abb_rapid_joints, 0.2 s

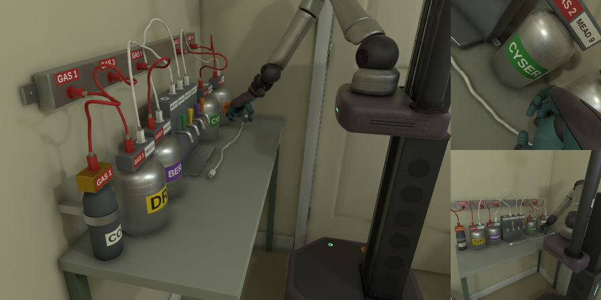R joints 56 55 33 114 16 -17 -67, 501 -179 45, 1 -14 -99, 100 8 0, 14, tips 17 26 107, 17 67 108, 6 44 74, -10 40 66, -22 39 60. Torso joints 698. Base. Camera 250 1084 508, 22 -88 -41, -97 -24 0
MoveAbsJ [56.3,55.1,33.0,113.7,15.9,-16.8,-67.5], vmax, fine, tool0;
g_MoveTo 14.2;
Set_thumb [17.3,26.3,106.6];
Set_index [17.2,67.4,107.6];
Set_middle [6.5,43.6,73.7];
Set_ring [-9.5,40.0,65.9];
Set_little [-21.5,39.3,59.7];
Set_torso [698.2];
Set_base [0.0,0.0,0.0];

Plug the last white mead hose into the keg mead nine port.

MoveAbsJ [56.1,55.9,33.0,113.7,15.8,-17.6,-67.6], vmax, fine, tool0;
g_MoveTo 13.7;
Set_thumb [17.3,27.2,106.6];
Set_index [17.1,67.1,107.6];
Set_middle [6.5,43.5,73.3];
Set_little [-21.4,39.4,59.7];
